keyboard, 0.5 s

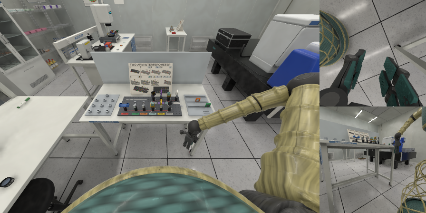R 221 797 380, 0 100 0, 67 0 74, 40. Base. Camera 1549, 0 71 71, 100 0 0

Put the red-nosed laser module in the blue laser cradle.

> f46
